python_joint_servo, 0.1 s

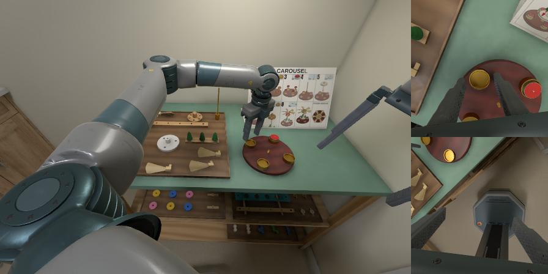R joints 98 29 -66 115 -65 97 -76, 453 -45 310, -10 25 -96, -20 -95 -22, 128. L joints 91 40 -94 92 -91 87 -55, 662 249 78, 2 2 -100, 95 -30 1, 55. Torso joints 662. Base. Head 40 43. Camera 120 54 572, 56 47 -68, 64 -77 0
right.servo_j([1.717, 0.502, -1.151, 2.014, -1.134, 1.691, -1.325])
right.gripper.move(0.128)
left.servo_j([1.582, 0.695, -1.636, 1.604, -1.591, 1.511, -0.963])
left.gripper.move(0.055)
torso.move(0.662)
base.move(0.000, 0.000, 0.000)
head.move(0.698, 0.749)

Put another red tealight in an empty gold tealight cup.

right.servo_j([1.718, 0.502, -1.151, 2.014, -1.134, 1.692, -1.325])
left.servo_j([1.582, 0.851, -1.635, 1.787, -1.593, 1.520, -0.827])
